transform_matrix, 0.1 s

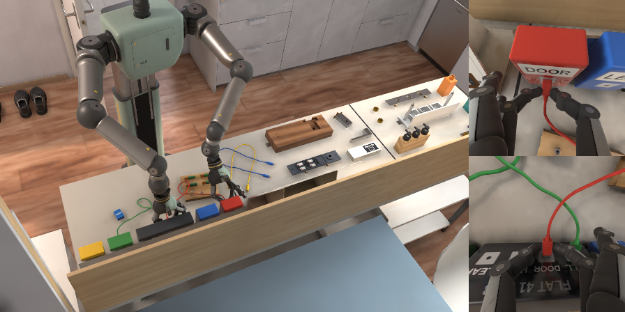R 662 -269 59, 13 4 -99, 12 99 5, 20, tips 0 -20 143, 23 81 144, 0 18 146, -23 80 143. L 711 -21 59, 65 -9 -75, -18 -98 -4, 8, tips 0 13 142, 23 -78 145, 0 -13 145, -23 -78 145. Base. Camera 1458 -662 1558, -48 42 -77, 59 80 7
right matrix: -0.985 0.115 0.130 0.662 0.121 0.992 0.037 -0.269 -0.125 0.052 -0.991 0.059; gripper: 0.020; thumb: 0.000 -0.020 0.143; index: 0.023 0.081 0.144; middle: 0.000 0.018 0.146; ring: -0.023 0.080 0.143
left matrix: 0.736 -0.180 0.653 0.711 -0.163 -0.983 -0.086 -0.021 0.657 -0.043 -0.752 0.059; gripper: 0.008; thumb: 0.000 0.013 0.142; index: 0.023 -0.078 0.145; middle: 0.000 -0.013 0.145; ring: -0.023 -0.078 0.145
base: 0.000 0.000 0.000

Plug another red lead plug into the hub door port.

right matrix: -0.982 0.123 0.141 0.656 0.134 0.988 0.073 -0.265 -0.130 0.090 -0.987 0.057; gripper: 0.019; thumb: 0.000 -0.018 0.143; ring: -0.023 0.084 0.141
left matrix: 0.728 -0.173 0.663 0.726 -0.154 -0.984 -0.088 -0.022 0.668 -0.038 -0.743 0.060; gripper: 0.000; thumb: 0.000 -0.016 0.125; middle: 0.000 0.033 0.111
base: 0.000 0.000 0.001
